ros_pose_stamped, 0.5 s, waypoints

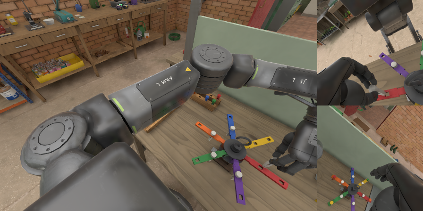R 416 -287 509, 0 0 -100, 100 0 0, 96, tips 15 -12 123, 21 106 124, 4 106 125, -13 107 122, -28 104 102. L 398 -99 189, 0 1 -100, 96 27 0, 10, tips 15 -35 125, 24 -60 125, 6 -62 125, -10 -43 55, -22 -42 51. Base. Head 45 48. Camera 59 53 589, 45 47 -75, 71 -71 -2
right_pose: {position: {x: 0.4157, y: -0.2872, z: 0.5094}, orientation: {x: 0.707, y: 0.707, z: 0.000, w: 0.001}}
right_gripper: {position: 0.0960}
right_thumb: {thumb_x: 0.0150, thumb_y: -0.0120, thumb_z: 0.1231}
right_index: {index_x: 0.0211, index_y: 0.1056, index_z: 0.1242}
right_middle: {middle_x: 0.0040, middle_y: 0.1063, middle_z: 0.1253}
right_ring: {ring_x: -0.0125, ring_y: 0.1067, ring_z: 0.1216}
right_little: {little_x: -0.0281, little_y: 0.1044, little_z: 0.1022}
left_pose: {position: {x: 0.3978, y: -0.0989, z: 0.1894}, orientation: {x: -0.604, y: -0.797, z: -0.001, w: 0.003}}
left_gripper: {position: 0.0103}
left_thumb: {thumb_x: 0.0151, thumb_y: -0.0353, thumb_z: 0.1246}
left_index: {index_x: 0.0242, index_y: -0.0597, index_z: 0.1255}
left_middle: {middle_x: 0.0061, middle_y: -0.0615, middle_z: 0.1252}
left_ring: {ring_x: -0.0100, ring_y: -0.0433, ring_z: 0.0554}
left_little: {little_x: -0.0217, little_y: -0.0417, little_z: 0.0506}
base: {forward: 0.0000, left: 0.0000, turn_left: 0.000}
head: {pan: 0.786, tilt: 0.839}

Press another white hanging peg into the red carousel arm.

right_pose: {position: {x: 0.4157, y: -0.2870, z: 0.5094}, orientation: {x: 0.707, y: 0.707, z: 0.000, w: 0.001}}
left_pose: {position: {x: 0.3973, y: -0.0996, z: 0.1825}, orientation: {x: -0.605, y: -0.797, z: -0.001, w: 0.003}}
left_gripper: {position: 0.0000}
left_thumb: {thumb_x: 0.0156, thumb_y: -0.0491, thumb_z: 0.1202}
left_index: {index_x: 0.0226, index_y: -0.0526, index_z: 0.1230}
left_middle: {middle_x: 0.0060, middle_y: -0.0541, middle_z: 0.1224}
left_ring: {ring_x: -0.0102, ring_y: -0.0436, ring_z: 0.0552}
left_little: {little_x: -0.0213, little_y: -0.0417, little_z: 0.0506}
head: {pan: 0.784, tilt: 0.838}
